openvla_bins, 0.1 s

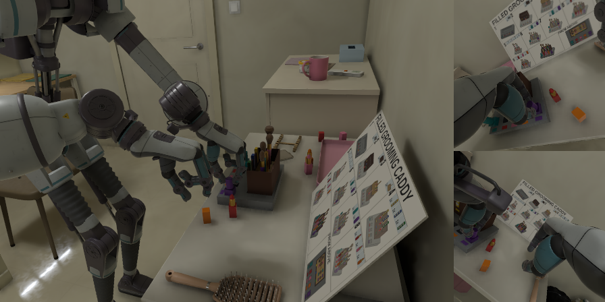R -70 90 687, 29 88 39, 95 -20 -25, 13, tips 22 35 154, 23 82 155, 9 54 93. L 7 75 872, 8 90 44, -99 3 13, 5, tips 21 -39 153, 24 -75 155, 9 -55 84. Base. Camera 528, -7 -90 -44

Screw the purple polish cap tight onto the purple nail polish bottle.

128 128 128 128 128 128 29 128 128 128 128 128 128 128 128 128 128 128 128 130 152 141 0 128 128 128 128 128 128 128 128 126 128 128 128
